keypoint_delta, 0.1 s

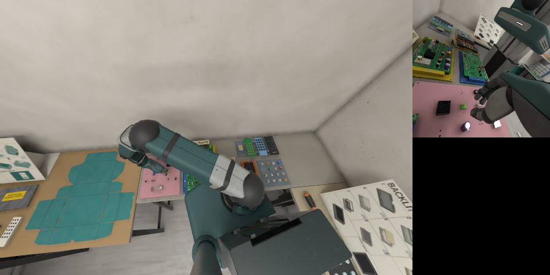R -262 807 283, 11 99 10, 84 -4 -53, 18, tips 15 30 125, 24 63 126, 6 63 126. Base. Camera 1684, 0 84 54, 100 0 0

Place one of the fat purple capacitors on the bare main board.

R475506508503500500496501505t500500500i500500500m500500500 B500500500
